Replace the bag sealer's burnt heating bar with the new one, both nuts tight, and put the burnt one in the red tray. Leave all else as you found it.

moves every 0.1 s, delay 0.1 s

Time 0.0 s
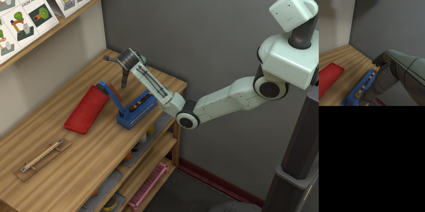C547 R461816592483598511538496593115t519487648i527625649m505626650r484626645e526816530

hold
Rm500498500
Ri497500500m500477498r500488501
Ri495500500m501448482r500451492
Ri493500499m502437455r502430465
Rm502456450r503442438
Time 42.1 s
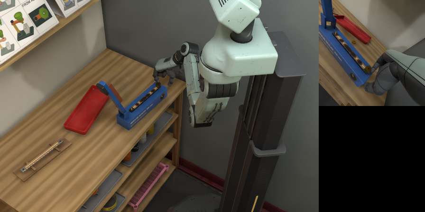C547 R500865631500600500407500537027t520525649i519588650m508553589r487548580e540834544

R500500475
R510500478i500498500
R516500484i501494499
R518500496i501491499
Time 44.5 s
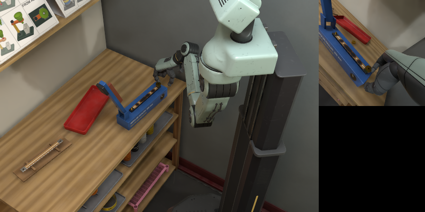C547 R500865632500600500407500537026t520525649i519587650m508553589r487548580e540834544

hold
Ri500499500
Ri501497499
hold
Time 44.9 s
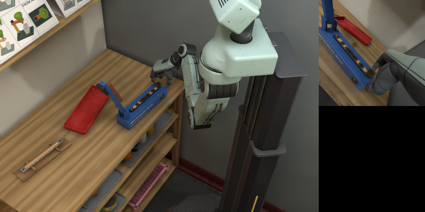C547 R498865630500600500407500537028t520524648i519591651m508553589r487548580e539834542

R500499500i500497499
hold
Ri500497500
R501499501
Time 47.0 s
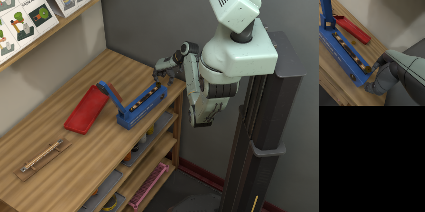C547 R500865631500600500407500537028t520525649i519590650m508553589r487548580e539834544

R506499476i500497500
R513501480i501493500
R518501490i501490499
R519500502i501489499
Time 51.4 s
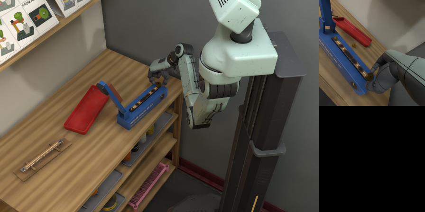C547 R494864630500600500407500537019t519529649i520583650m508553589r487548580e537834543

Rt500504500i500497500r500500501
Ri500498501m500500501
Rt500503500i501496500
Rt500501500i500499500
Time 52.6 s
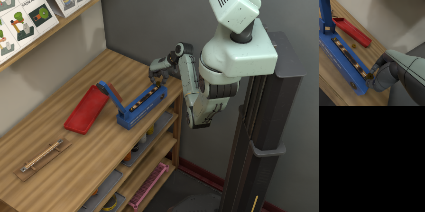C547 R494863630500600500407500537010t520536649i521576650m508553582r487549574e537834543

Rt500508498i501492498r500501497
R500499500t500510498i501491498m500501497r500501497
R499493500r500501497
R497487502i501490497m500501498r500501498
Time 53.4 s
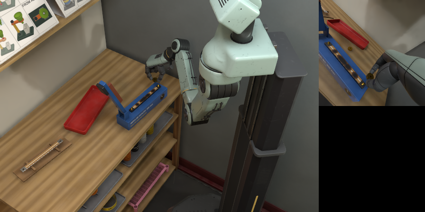C547 R488859633500600500408500540010t519536649i521577650m508554576r487551568e534832547

R462511525500506500500t501507499i501494499r500499502
R468522520501505500500t500509498i501491498m500500501r500500501
R482532512t500510497i501490497
R494537504t500509498m500501499r500501499
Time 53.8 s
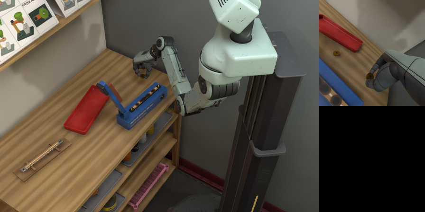C547 R472864644501600499412501547010t520536649i521577650m508553577r487551569e527826556

R500535500
R501529499t501510498i502489498m500500499r500500499
R501521499
R500514499t501508498i501492498
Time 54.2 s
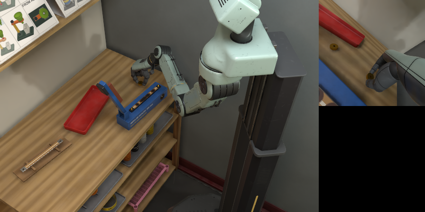C547 R471879645501600499412501547010t519536649i521576650m508554576r487552568e526826554

R500507500t500502500i500497499
Rt500499500i500500499
Rt500499500i500500499
Rt500499500i500501500
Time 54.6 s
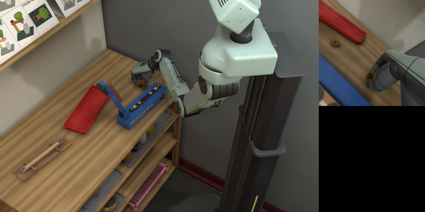C547 R471883645500600500412500547012t519535649i521577650m508554576r487551568e527827554

Ri500501500
Rt500497500i499503500
Rt500494500i499505500m500499504r500499504
Rt500495500m500498508r500498507
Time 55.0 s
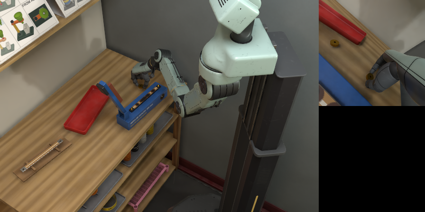C547 R471883645500600500412500547014t519533649i520579650m508554576r487551568e527827554

Rm500498509r500497508
Rm500498505r500499506
Rm500500503r500499505
Rm499500503r500500503
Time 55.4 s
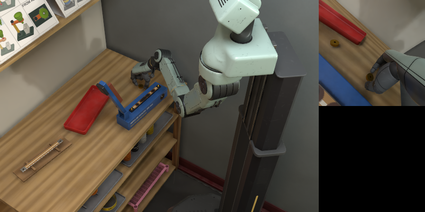C547 R471883645500600500412500547020t519528649i520584650m509551585r487548576e527827554

hold
Rm500501502
Rm500501502
hold
R500499499m500501501
R500491500m500501501
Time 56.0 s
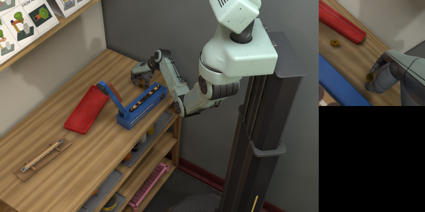C547 R471883645500600500412500547020t519528649i520584650m508552589r487548579e527827554

R500481500i500501500
R500469500t500496500i499504500
R501462498t500493500i499507500
R503460488500502501500t501490500i500510500
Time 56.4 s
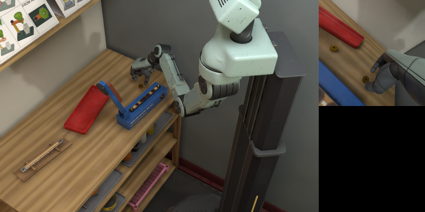C547 R471872645500600500412500548024t519526649i519586650m508553590r487548579e527827554

R507464476500504501500t500492500
R512480463499505500500
R514496454499506500500
R514505451499506500500
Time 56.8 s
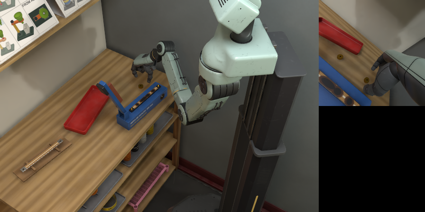C547 R474860633499600501415499553037t519517649i520595650m508553590r487548579e529831547

R514506453499506500500
R513506459499505500500
R511505464499504500500
R509504472499504500500
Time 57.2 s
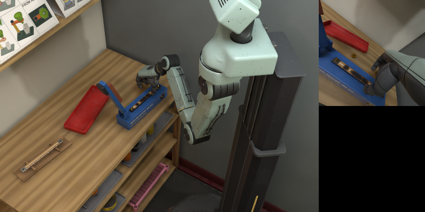C547 R480862614498600502420498560038t519517649i520595650m508553590r487548579e535840527

R507503479
R503502489500501500500
R501501496
hold
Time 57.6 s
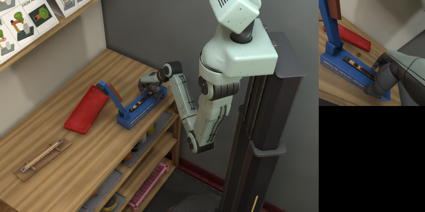C547 R482863606498600502422497563038t519517649i520595650m508553590r487548579e538842517

hold
Ri500501500
Rt500496500i499505500
Rt500488501i499514501
Rt500478500i500523500
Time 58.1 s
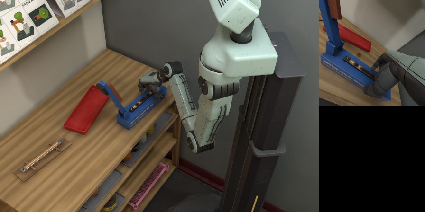C547 R482863606498600502422498563042t519515649i519599650m508553590r487548579e538842517

Rt501476498i501523498
Rt500483497
hold
hold
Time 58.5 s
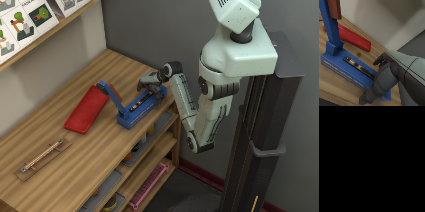C547 R482863606498600501422498563080t519489648i520624649m508553590r487548579e538842517

hold
hold
R498500501t501509502i500492502
R497501502t501512502i500489502
R497501503499500499500t500514501i499487501
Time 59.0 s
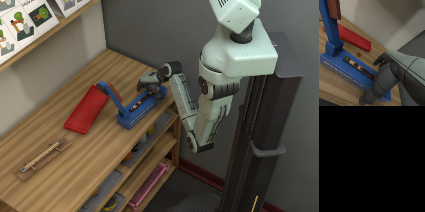C547 R482863606498600501422498563075t519492648i520620650m508553590r487548579e538842517

R497502503t500512500i500489500
R496502503500500500500t500510500i500490500
R497503502t500508499i500490497
R497503502t500509493i500490490
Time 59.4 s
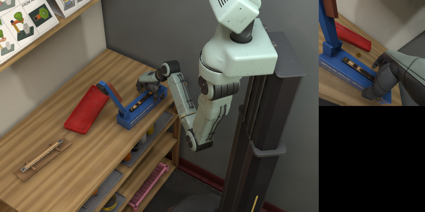C547 R480864608499600501422499563052t520507649i520605650m508553590r487548579e537842519

R497503502t501511485i501491485
R497503503t501509484i502492484
R496504503t501506487i502492490
R496505502t502506494i502491496
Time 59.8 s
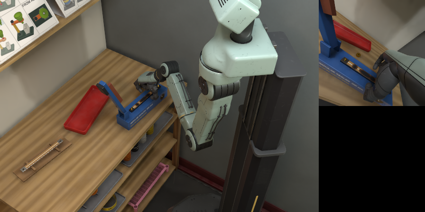C547 R479866609499600501422499563032t521521633i521590632m508553590r487548579e536841520

R497505502t501505497i500496499
R499504502t501506499i501496500
R500505501t500505500i500499500
R500505500t500500499i501495499m500500499
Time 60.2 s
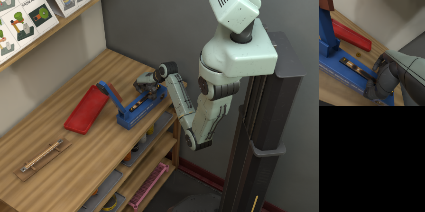C547 R478868610499600501422499563021t522527629i523584630m508553590r487548579e536841520

R500505499t500499500i500499500m499500500
R500505499t500502500i500499500m499500500
R500505500t500504500m500500501
R500505500t500503499i500496499m501500499
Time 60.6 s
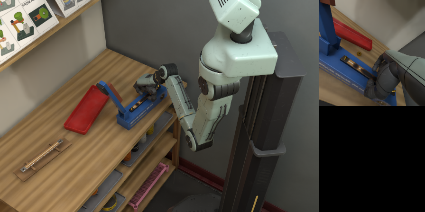C547 R478870610499600501422499563019t522529629i523581630m507553589r487548579e536842519

R500505500t500501500i500499500m501500500
R500505500t500501500i500499500
R500505500i500502501
R500505499
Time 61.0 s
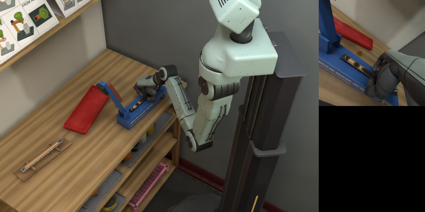C547 R478872610499600501422499563015t522532628i523580630m508552589r487548579e537842519

R501504499
R501503500
hold
Ri499500501
Rt500501501i500499501
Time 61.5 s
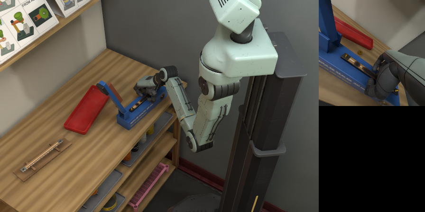C547 R478873610498600501422498563015t522532628i523581630m508552589r487548579e537842518

Rt500505501i500496501
Rt500508501i501493501
Rt500507500i500496500
R500503499t500502499i500498499m500500499r500500499
Rt501504497i501495497m500499496r500500496
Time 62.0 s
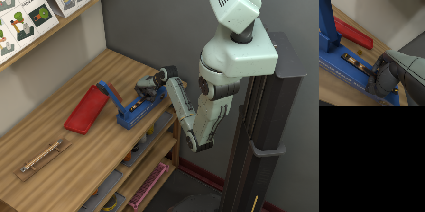C547 R478873610499600501422498563006t522539629i524575630m508552589r487548579e537842518

Rt501506496i501492496
Rm500500496r500500496
Rt501508497i502492497m500500496r500500497
Rm500500496r500500497
